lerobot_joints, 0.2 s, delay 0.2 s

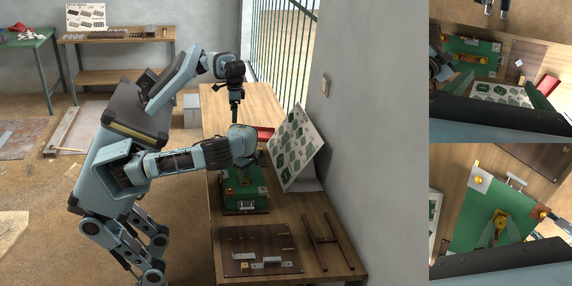R joints 138 15 -115 93 -69 71 116, 501 -44 132, -1 1 -100, -72 -69 0, 25. L joints 150 35 -96 100 -61 99 -115, 460 159 333, 0 0 -100, 0 100 0, 110. Torso joints 401. Base. Camera 352 -1317 1089, 1 85 -52, 100 -2 0
{"right_j1.pos": 137.8, "right_j2.pos": 15.1, "right_j3.pos": -114.8, "right_j4.pos": 93.1, "right_j5.pos": -69.4, "right_j6.pos": 70.8, "right_j7.pos": 116.3, "right_grip.pos": 23, "left_j1.pos": 150.2, "left_j2.pos": 35.4, "left_j3.pos": -96.1, "left_j4.pos": 99.5, "left_j5.pos": -61.3, "left_j6.pos": 98.5, "left_j7.pos": -115.1, "left_grip.pos": 100, "t1.pos": 401.3, "forward.pos": 0.0, "left.pos": 0.0, "turn_left.pos": 0.0}

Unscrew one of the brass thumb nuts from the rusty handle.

{"right_j1.pos": 134.7, "right_j2.pos": 16.3, "right_j3.pos": -110.1, "right_j4.pos": 92.9, "right_j5.pos": -72.8, "right_j6.pos": 74.8, "right_j7.pos": 66.2, "right_grip.pos": 17, "left_j1.pos": 150.4, "left_j2.pos": 35.4, "left_j3.pos": -96.0, "left_j4.pos": 99.4, "left_j5.pos": -61.2, "left_j6.pos": 98.7, "left_j7.pos": -115.1, "left_grip.pos": 100, "t1.pos": 400.0, "forward.pos": -0.2, "left.pos": 0.1, "turn_left.pos": 0.0}
